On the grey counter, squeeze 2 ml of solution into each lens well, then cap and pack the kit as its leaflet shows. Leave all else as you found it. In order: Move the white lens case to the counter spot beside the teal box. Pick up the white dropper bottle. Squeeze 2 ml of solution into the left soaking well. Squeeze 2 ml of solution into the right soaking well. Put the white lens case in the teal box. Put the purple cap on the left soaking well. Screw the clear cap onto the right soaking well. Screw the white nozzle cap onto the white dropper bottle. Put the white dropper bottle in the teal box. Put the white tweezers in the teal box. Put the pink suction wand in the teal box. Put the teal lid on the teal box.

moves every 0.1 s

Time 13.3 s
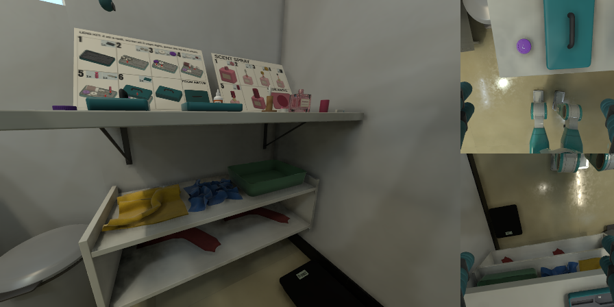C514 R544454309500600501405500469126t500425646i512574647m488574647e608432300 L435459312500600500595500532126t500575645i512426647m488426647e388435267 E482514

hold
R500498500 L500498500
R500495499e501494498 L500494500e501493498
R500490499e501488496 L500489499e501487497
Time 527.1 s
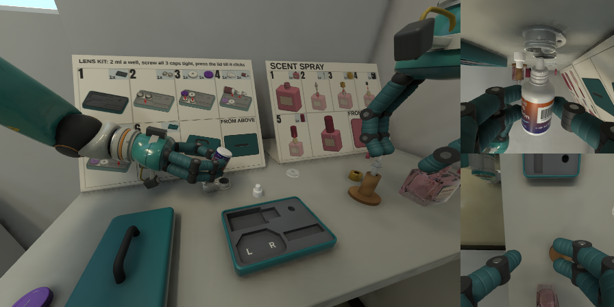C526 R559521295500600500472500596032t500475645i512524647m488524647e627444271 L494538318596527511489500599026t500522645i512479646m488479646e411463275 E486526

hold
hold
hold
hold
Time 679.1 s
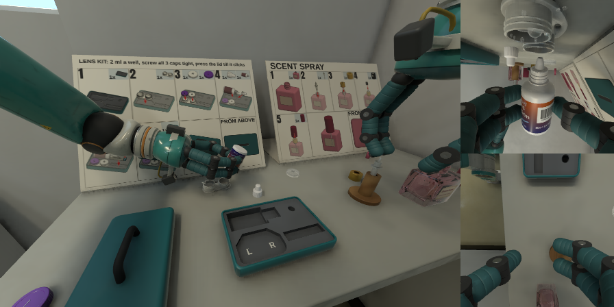C526 R559521295500600500472500596032t500475645i512524647m488524647e627444271 L502538321596527511489500599026t500522645i512479646m488479647e416465277 E486526

hold
hold
hold
hold
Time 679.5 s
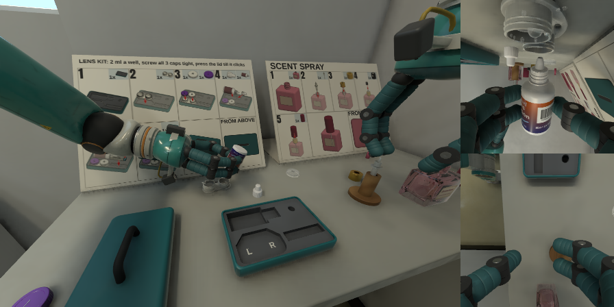C526 R559521295500600500472500596032t500475645i512524647m488524647e627444271 L502538321596527511489500599026t500522645i512479646m488479647e416465277 E486526

hold
hold
hold
hold
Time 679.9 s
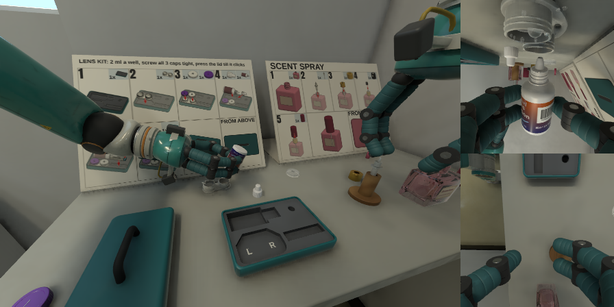C526 R559521295500600500472500596032t500475645i512524647m488524647e627444271 L502538321596527511489500599026t500522645i512479646m488479647e416465277 E486526

hold
hold
hold
hold
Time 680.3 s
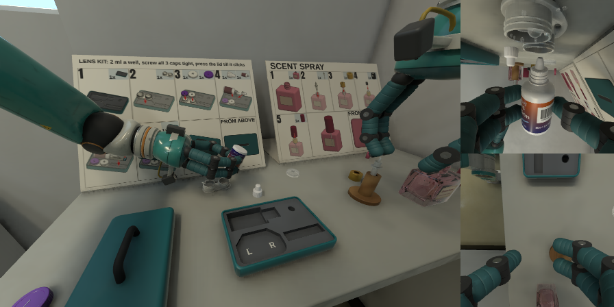C526 R559521295500600500472500596032t500475645i512524647m488524647e627444271 L502538321596527511489500599026t500522645i512479646m488479647e416465277 E486526

hold
hold
hold
hold
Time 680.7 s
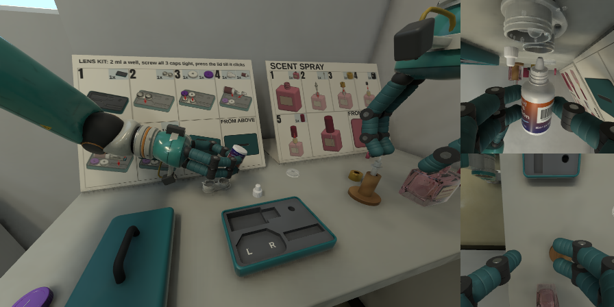C526 R559521295500600500472500596032t500475645i512524647m488524647e627444271 L502538321596527511489500599026t500522645i512479646m488479647e416465277 E486526

hold
hold
hold
hold
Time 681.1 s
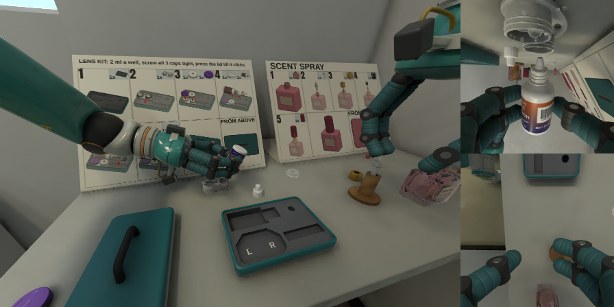C526 R559521295500600500472500596032t500475645i512524647m488524647e627444271 L502538321596527511489500599026t500522645i512479646m488479647e416465277 E486526

hold
hold
hold
hold
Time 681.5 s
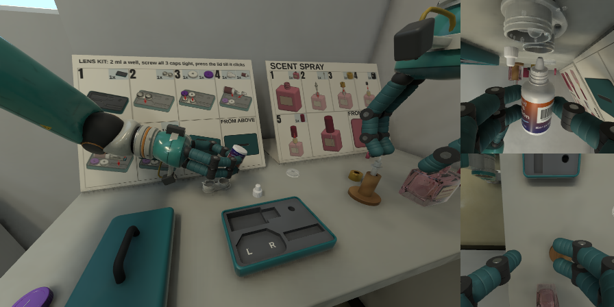C526 R559521295500600500472500596032t500475645i512524647m488524647e627444271 L502538321596527511489500599026t500522645i512479646m488479647e416465277 E486526

hold
hold
hold
hold
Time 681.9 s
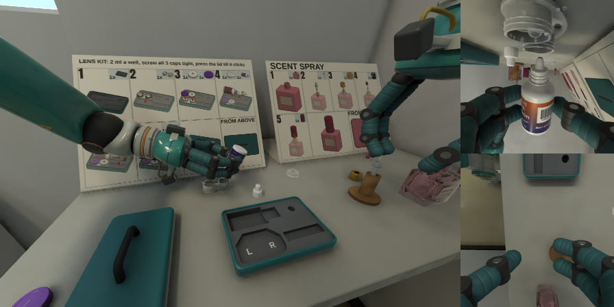C526 R559521295500600500472500596032t500475645i512524647m488524647e627444271 L502538321596527511489500599026t500522645i512479646m488479647e416465277 E486526

hold
hold
hold
hold
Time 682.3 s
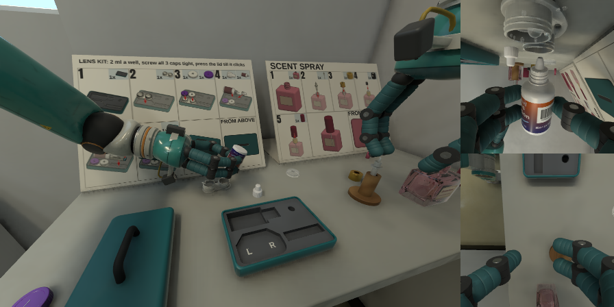C526 R559521295500600500472500596032t500475645i512524647m488524647e627444271 L502538321596527511489500599026t500522645i512479646m488479647e416465277 E486526

hold
hold
hold
hold
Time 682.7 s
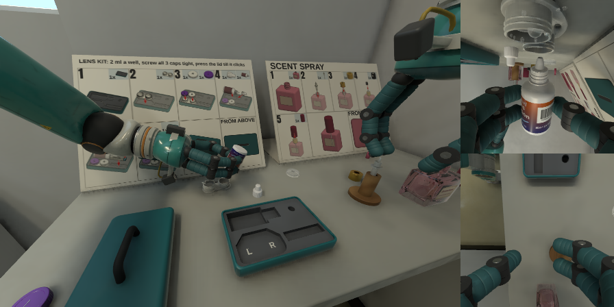C526 R559521295500600500472500596032t500475645i512524647m488524647e627444271 L502538321596527511489500599026t500522645i512479646m488479647e416465277 E486526

hold
hold
hold
hold
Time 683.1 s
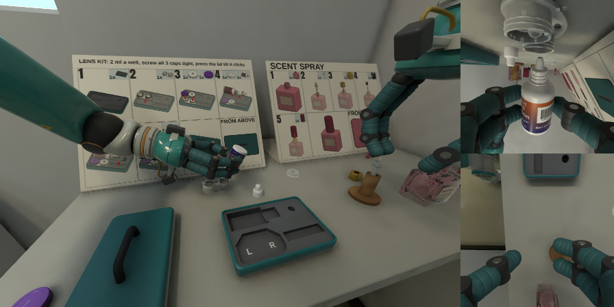C526 R559521295500600500472500596032t500475645i512524647m488524647e627444271 L502538321596527511489500599026t500522645i512479646m488479647e416465277 E486526

hold
hold
hold
hold
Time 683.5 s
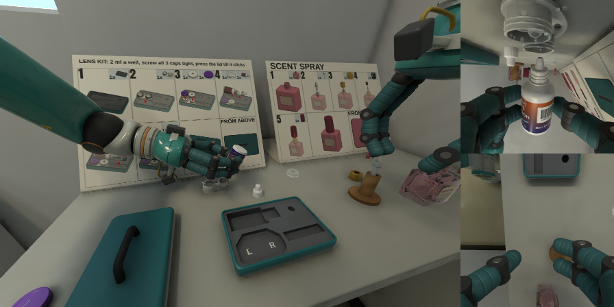C526 R559521295500600500472500596032t500475645i512524647m488524647e627444271 L502538321596527511489500599026t500522645i512479646m488479647e416465277 E486526

hold
hold
hold
hold
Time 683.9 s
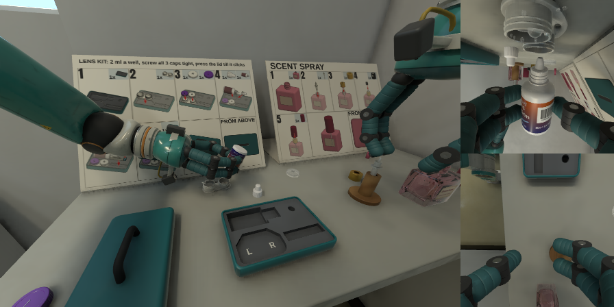C526 R559521295500600500472500596032t500475645i512524647m488524647e627444271 L502538321596527511489500599026t500522645i512479646m488479647e416465277 E486526

hold
hold
hold
hold
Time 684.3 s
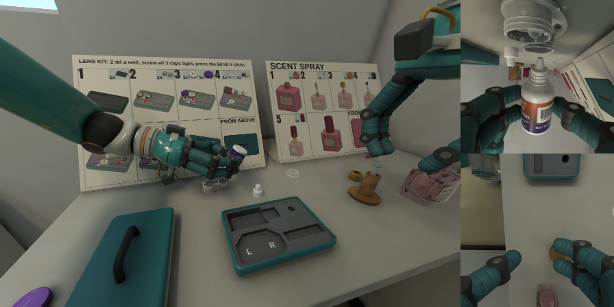C526 R559521295500600500472500596032t500475645i512524647m488524647e627444271 L502538321596527511489500599026t500522645i512479646m488479647e416465277 E486526

hold
hold
hold
hold
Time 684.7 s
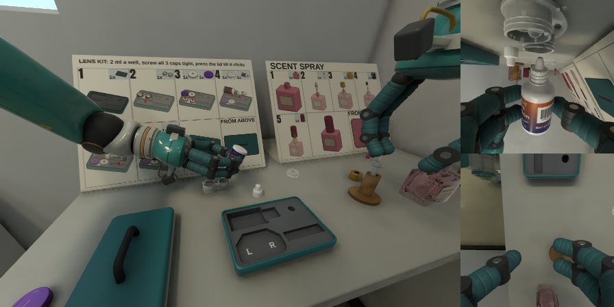C526 R559521295500600500472500596032t500475645i512524647m488524647e627444271 L502538321596527511489500599026t500522645i512479646m488479647e416465277 E486526

hold
hold
hold
hold
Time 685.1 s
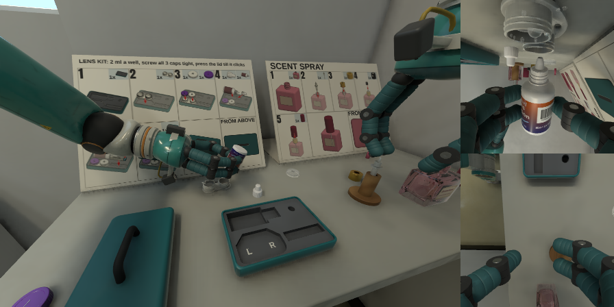C526 R559521295500600500472500596032t500475645i512524647m488524647e627444271 L502538321596527511489500599026t500522645i512479646m488479647e416465277 E486526

hold
hold
hold
Li500509498m500511496
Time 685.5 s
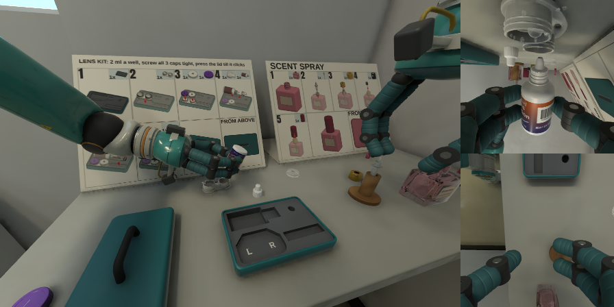C526 R559521295500600500472500596032t500475645i512524647m488524647e627444271 L502538321596527511489500599026t500522645i512479646m488479647e416465277 E486526

hold
hold
hold
hold
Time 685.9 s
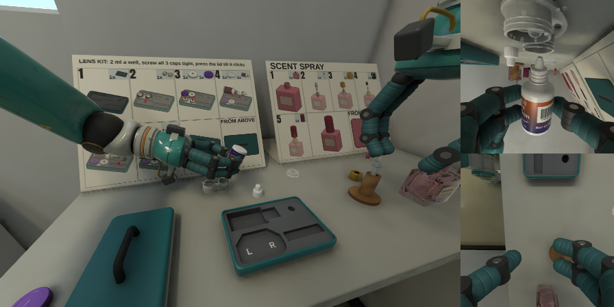C526 R559521295500600500472500596032t500475645i512524647m488524647e627444271 L502538321596527511489500599026t500522645i512479647m488479646e416465277 E486526

hold
hold
hold
hold
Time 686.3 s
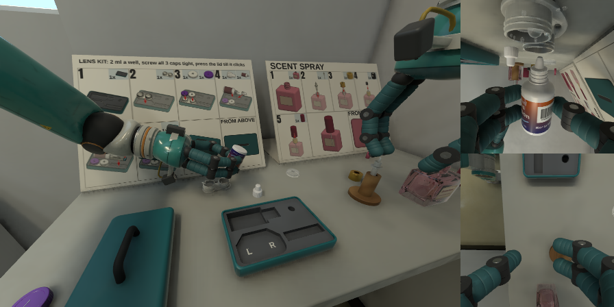C526 R559521295500600500472500596032t500475645i512524647m488524647e627444271 L502538321596527511489500599026t500522645i512479647m488479646e416465277 E486526

hold
hold
hold
hold
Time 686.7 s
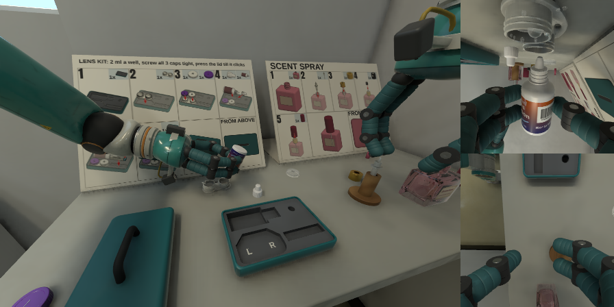C526 R559521295500600500472500596032t500475645i512524647m488524647e627444271 L502538321596527511489500599026t500522645i512479647m488479646e416465277 E486526

hold
hold
hold
hold
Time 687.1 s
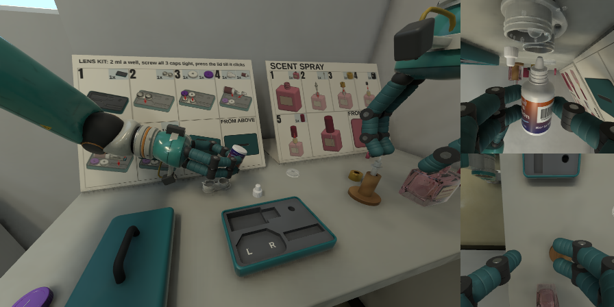C526 R559521295500600500472500596032t500475645i512524647m488524647e627444271 L502538321596527511489500599026t500522645i512479647m488479646e416465277 E486526

hold
hold
hold
hold
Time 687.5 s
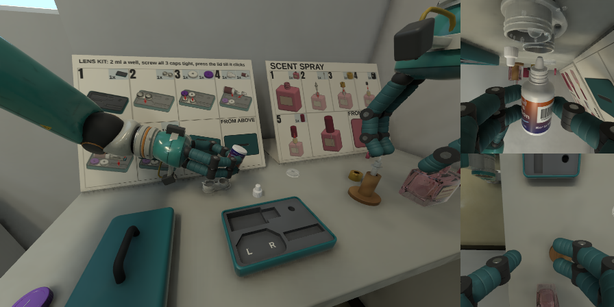C526 R559521295500600500472500596032t500475645i512524647m488524647e627444271 L502538321596527511489500599026t500522645i512479647m488479646e416465277 E486526

hold
hold
hold
hold
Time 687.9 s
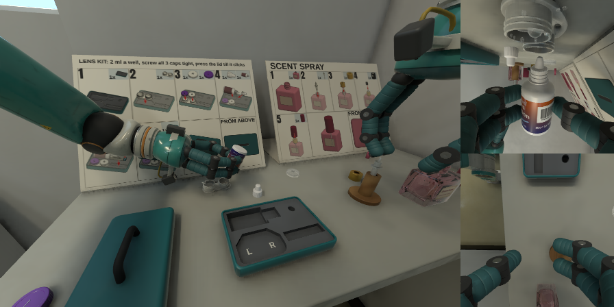C526 R559521295500600500472500596032t500475645i512524647m488524647e627444271 L502538321596527511489500599026t500522645i512479647m488479646e416465277 E486526

hold
hold
hold
hold
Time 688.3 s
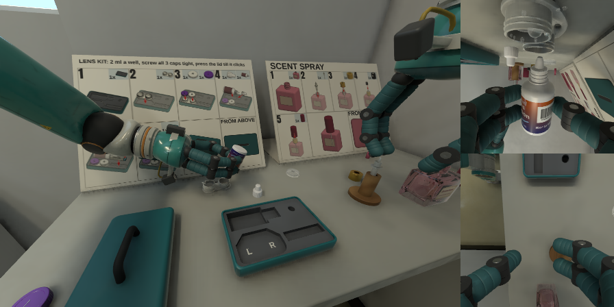C526 R559521295500600500472500596032t500475645i512524647m488524647e627444271 L502538321596527511489500599026t500522645i512479647m488479646e416465277 E486526

hold
hold
hold
hold
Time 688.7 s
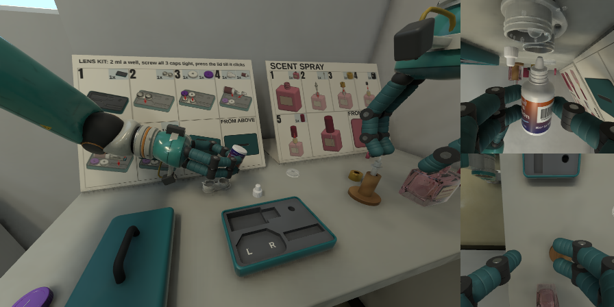C526 R559521295500600500472500596032t500475645i512524647m488524647e627444271 L502538321596527511489500599026t500522645i512479647m488479646e416465277 E486526

hold
hold
hold
hold
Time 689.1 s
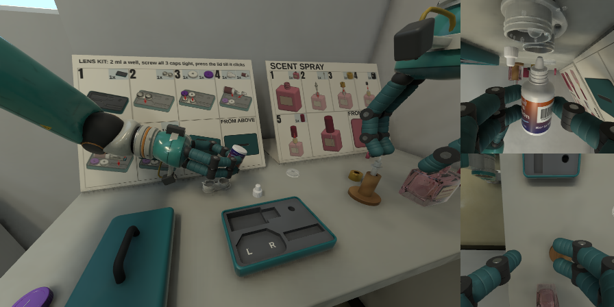C526 R559521295500600500472500596032t500475645i512524647m488524647e627444271 L502538321596527511489500599026t500522645i512479647m488479646e416465277 E486526

hold
hold
hold
hold
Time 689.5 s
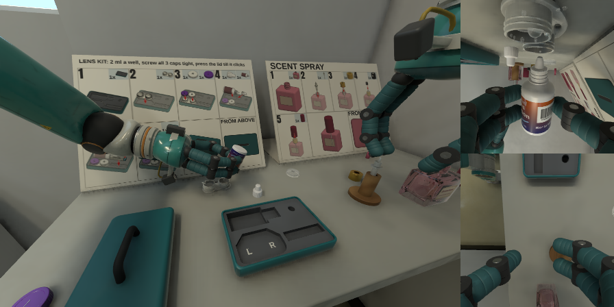C526 R559521295500600500472500596032t500475645i512524647m488524647e627444271 L502538321596527511489500599026t500522645i512479647m488479646e416465277 E486526

hold
hold
hold
hold
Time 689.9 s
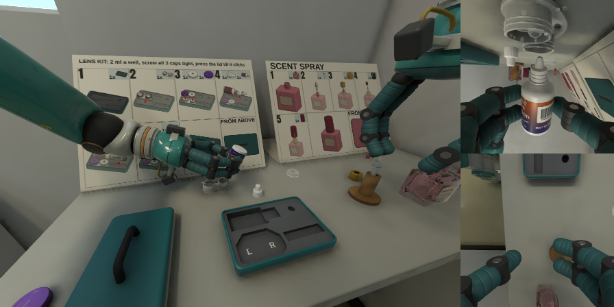C526 R559521295500600500472500596032t500475645i512524647m488524647e627444271 L502538321596527511489500599026t500522645i512479647m488479646e416465277 E486526

hold
hold
hold
hold
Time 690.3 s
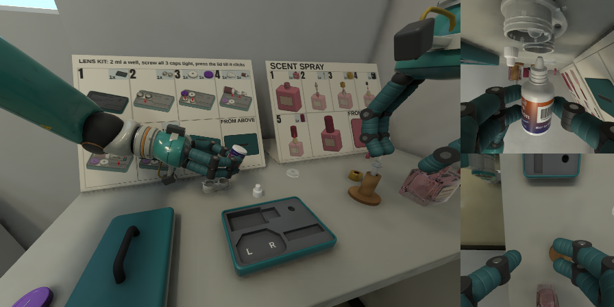C526 R559521295500600500472500596032t500475645i512524647m488524647e627444271 L502538321596527511489500599026t500522645i512479647m488479646e416465277 E486526

hold
hold
hold
hold
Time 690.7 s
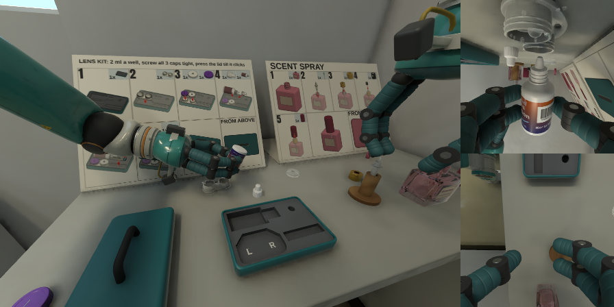C526 R559521295500600500472500596032t500475645i512524647m488524647e627444271 L502538321596527511489500599026t500522645i512479647m488479646e416465277 E486526

hold
hold
hold
hold
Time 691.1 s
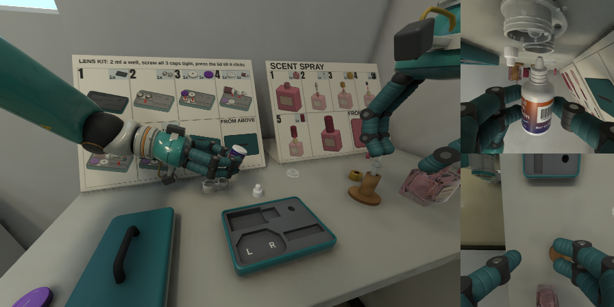C526 R559521295500600500472500596032t500475645i512524647m488524647e627444271 L502538321596527511489500599026t500522645i512479647m488479646e416465277 E486526

hold
hold
hold
Li500510497m500510497
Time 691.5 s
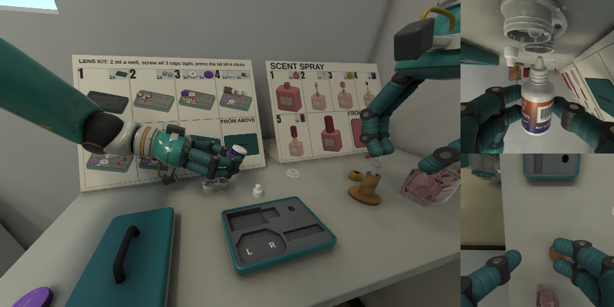C526 R559521295500600500472500596032t500475645i512524647m488524647e627444271 L502538321596527511489500599026t500522645i512479647m488479646e416465277 E486526

hold
hold
hold
hold
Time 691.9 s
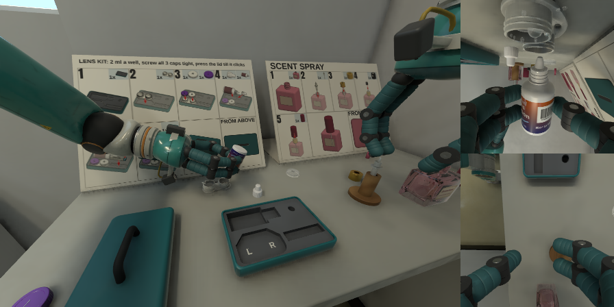C526 R559521295500600500472500596032t500475645i512524647m488524647e627444271 L502538321596527511489500599026t500522645i512479647m488479646e416465277 E486526

hold
hold
hold
hold
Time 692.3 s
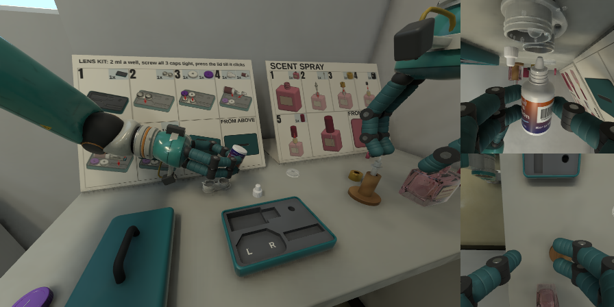C526 R559521295500600500472500596032t500475645i512524647m488524647e627444271 L502538321596527511489500599026t500522645i512479647m488479646e416465277 E486526

hold
hold
hold
hold
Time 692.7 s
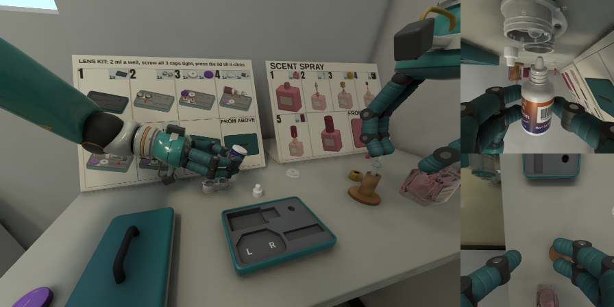C526 R559521295500600500472500596032t500475645i512524647m488524647e627444271 L502538321596527511489500599026t500522645i512479647m488479646e416465277 E486526

hold
hold
hold
hold
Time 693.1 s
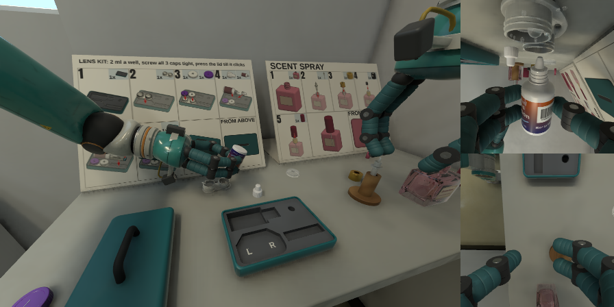C526 R559521295500600500472500596032t500475645i512524647m488524647e627444271 L502538321596527511489500599026t500522645i512479647m488479646e416465277 E486526

hold
hold
hold
hold
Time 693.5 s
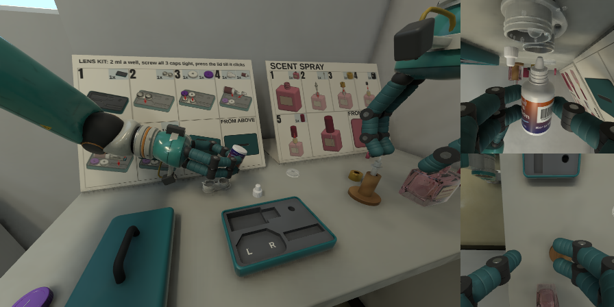C526 R559521295500600500472500596032t500475645i512524647m488524647e627444271 L502538321596527511489500599026t500522645i512479647m488479646e416465277 E486526

hold
hold
hold
hold
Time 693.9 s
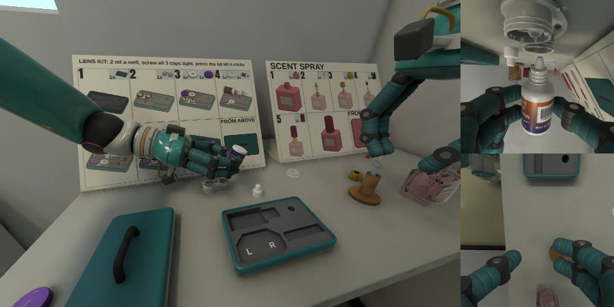C526 R559521295500600500472500596032t500475645i512524647m488524647e627444271 L502538321596527511489500599026t500522645i512479647m488479646e416465277 E486526

hold
hold
hold
hold
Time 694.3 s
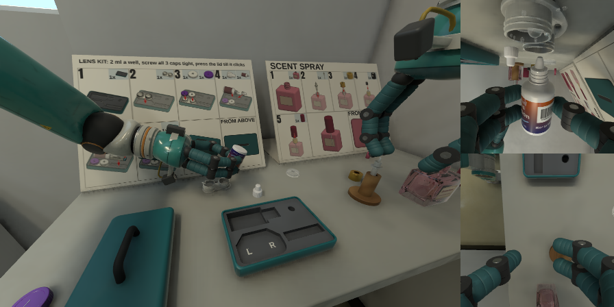C526 R559521295500600500472500596032t500475645i512524647m488524647e627444271 L502538321596527511489500599026t500522645i512479647m488479646e416465277 E486526

hold
hold
hold
hold
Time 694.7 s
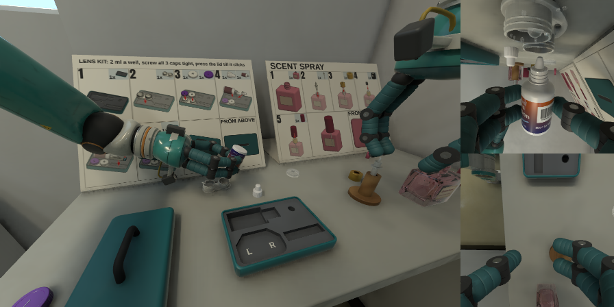C526 R559521295500600500472500596032t500475645i512524647m488524647e627444271 L502538321596527511489500599026t500522645i512479647m488479646e416465277 E486526

hold
hold
hold
hold
